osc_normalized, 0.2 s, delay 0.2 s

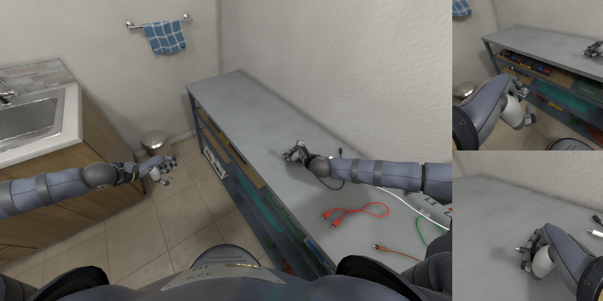R 552 -310 3, 37 44 -82, 77 -64 0, 2, tips 17 34 107, 19 57 109, 6 45 63, -10 42 56, -22 42 51. L 412 182 90, -10 -57 -82, -98 18 0, 13, tips 17 -27 107, 17 -67 107, 7 -44 74, -10 -40 66, -22 -39 60. Base. Head -2 52. Camera 126 -3 596, 62 -2 -79, -3 -100 0

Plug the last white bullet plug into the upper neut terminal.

[0.000, 0.000, 0.000, 0.000, 0.000, 0.000, 0.78, -0.001, -0.027, 0.002, -0.003, 0.039, -0.004, 0.000, 0.000, 0.000, 0.000, 0.000, 0.000, 0.000, 0.000, 0.000, 0.000, 0.000, 0.000, 0.000, 0.000, 0.000, 0.72, 0.000, 0.000, 0.000, 0.000, 0.000, 0.000, 0.000, 0.000, 0.000, 0.000, 0.000, 0.000, 0.000, 0.000, 0.000, 0.000, 0.000, 0.000, 0.000, 0.000]
